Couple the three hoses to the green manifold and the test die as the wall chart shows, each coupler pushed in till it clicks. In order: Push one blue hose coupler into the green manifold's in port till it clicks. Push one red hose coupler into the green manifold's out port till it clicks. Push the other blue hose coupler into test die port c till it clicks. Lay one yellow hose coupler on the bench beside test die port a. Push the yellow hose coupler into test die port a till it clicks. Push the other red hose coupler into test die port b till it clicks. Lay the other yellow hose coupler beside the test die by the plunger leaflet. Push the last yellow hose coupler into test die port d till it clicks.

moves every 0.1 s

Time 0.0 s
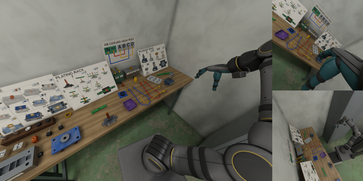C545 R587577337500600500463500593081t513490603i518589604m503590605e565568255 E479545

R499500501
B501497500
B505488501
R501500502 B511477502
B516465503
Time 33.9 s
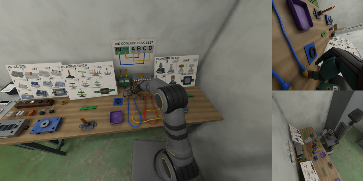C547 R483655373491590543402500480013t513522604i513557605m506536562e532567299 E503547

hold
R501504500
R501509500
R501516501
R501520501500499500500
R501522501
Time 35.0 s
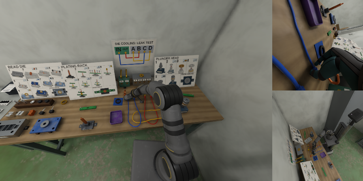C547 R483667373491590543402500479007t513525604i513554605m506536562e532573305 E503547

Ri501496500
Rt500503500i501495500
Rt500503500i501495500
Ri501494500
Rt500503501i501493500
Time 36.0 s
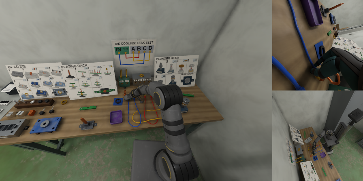C547 R483667373491590543402500479000t513529604i513547606m506537562e532573305 E503547

hold
Rm500500497
hold
Rm500500497
hold
R502500500m500500497
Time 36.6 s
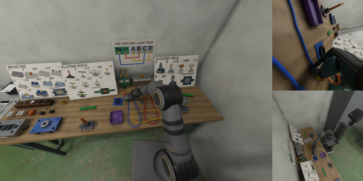C547 R483667373491590543402500479000t513529604i514546606m506537556e532573305 E503547

R502494500
R502487499
R501475497t500508498i501491497m500501499
R500465495t500505499i501493498m500501500
R496458495501501501500m500500502e497481477
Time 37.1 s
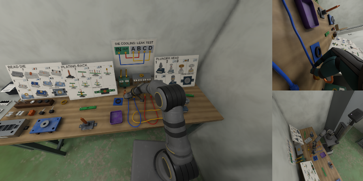C547 R484660372491590543402500479000t513529605i513546606m506537554e532569301 E503547

R489457497
R479463504500503503500
R473472514500504504500
R473485529500504505500
R477495542499504505500
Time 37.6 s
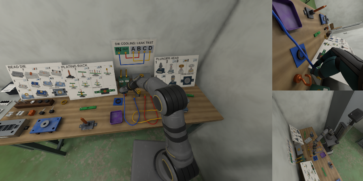C547 R475646375489589544401496483000t513528605i514546606m506537556e529567297 E503547

R483504549499504504500
R487510548499504504500t500507498i501492497m500500501
R492518538t500508498
R497524527500502503500t500509498i501491497m500500499
R500525516i502490497
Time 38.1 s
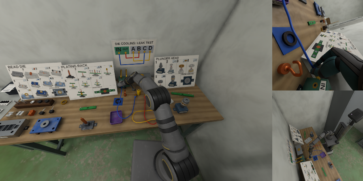C547 R469651393487590542401491488000t513529605i514546606m506537557e525582310 E503547

R502521508t501509497m500500498
R502513503t500508498i501491497
Rt500507498i501493498m499500500
Rm500500501
Rm500500502
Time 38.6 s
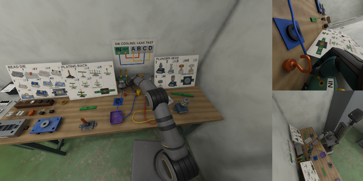C547 R469657395486589543401490489001t513527605i514544606m505537555e525586313 E503547

hold
R501499501
R501497504500501500500
R501496508500502500500
R500495512500503500500
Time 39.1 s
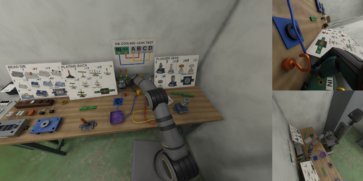C547 R469656397487589543401490490001t513527605i514544606m505537557e525587313 E503547

R500496513
R498499512
R497501510500501501500
R497501509
R498500509499502500500
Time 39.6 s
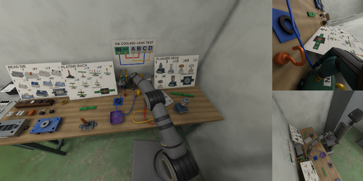C547 R468656402487589543401490492001t513527605i514544606m505537557e523592315 E503547

R500498511
R500499514500501500500
R501499516
R502500515t499509497i501493497
Rt498510497i501492497
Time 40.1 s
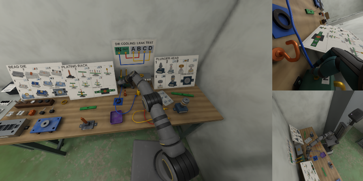C547 R467656406488590542401490493000t516527605i515544606m505537557e522600319 E503547

Rt498511497i501491497m500500499
Rt497512497i500490497m500500498
hold
Rm500501498
hold
R503499507
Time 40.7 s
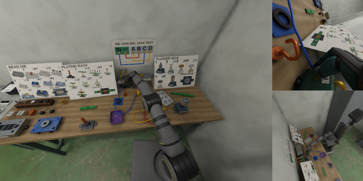C547 R467656406487590541401490492001t515527605i514543606m505538554e522601319 E503547

R503499504
R503499501
R504499497
R503499496t498510497i501492497
R503499496t499503498i500500499m500499503
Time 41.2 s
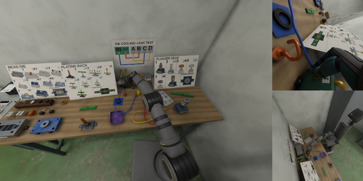C548 R468656405488590543401490493000t513528605i514545606m505538554e523597317 E503547

Rt499496499i499509500m500500505
Rt500493499i499511499m500498507
Rt500492500i499512499m500499505
Rt500495500i499507499m500499503
Rt500498500i500503500m500500502
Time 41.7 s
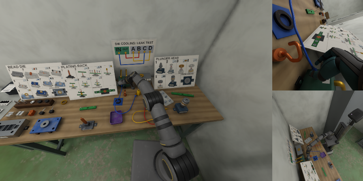C547 R468656404488590543401490493013t512521604i513557605m506536561e523595317 E503547

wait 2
Ri500499500
R501497498
R502492496
R504486492
R508481489
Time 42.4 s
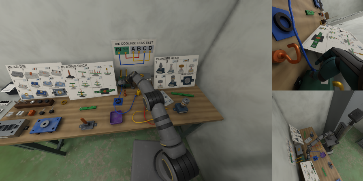C548 R468654403488590543401490493013t513521604i513557605m506536562e523593316 E503547

R516483486500501499500e504471487
R526489484
R536495482500501498500
R546499480500502498500
R552500478500502497500
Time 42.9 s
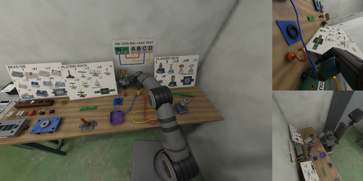C547 R480650396490589544401492495013t513521604i513557605m506536562e528579309 E503547

R556500476499502497500
R556500476499501497500
R556500476499501497500
R555501476500502497500
R554503477500502497500e514484483
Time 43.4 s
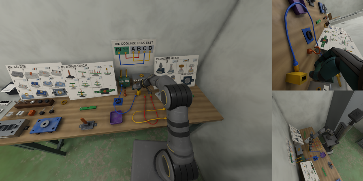C547 R504650386495590544400496497013t513521604i513557605m506536562e538568301 E503547

R549507480500502497500
R541511483499501497500
R531513487499501498500
R522512491
R513508495
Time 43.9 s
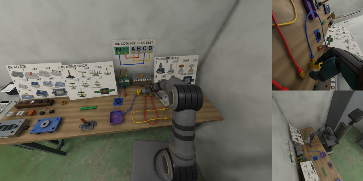C547 R521654378499590544400499500013t513521604i513557605m506536562e543565298 E503547

R507504498
R503501499500500499500
R501500500
hold
hold
